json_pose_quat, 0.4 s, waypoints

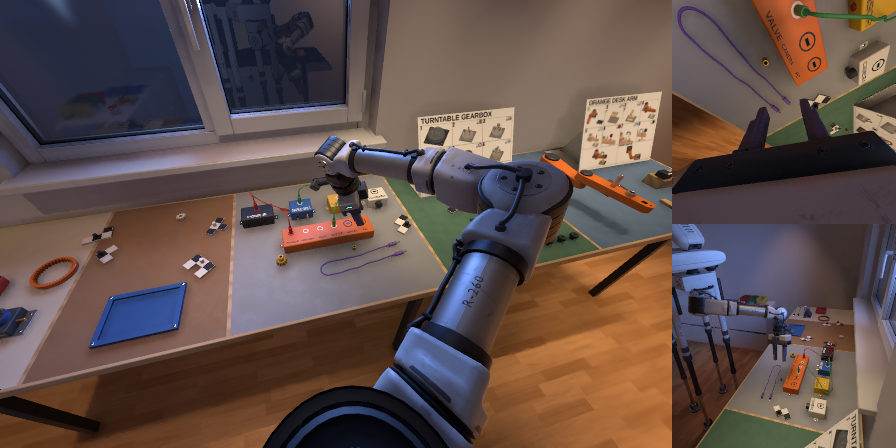R 808 44 913, 23 -29 -93, 97 15 19, 44. Base. Head 10 44. Camera 251 14 1410, 71 12 -69, 17 -98 0
{"arm": {"position": [0.808, 0.044, 0.913], "rotation": [0.185, 0.650, 0.736, -0.037], "gripper": 0.044}, "base": [0.000, 0.000, 0.000], "head": [0.174, 0.768]}

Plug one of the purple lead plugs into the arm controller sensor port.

{"arm": {"position": [0.841, -0.063, 0.848], "rotation": [0.263, 0.500, 0.811, -0.155]}, "head": [0.176, 0.769]}
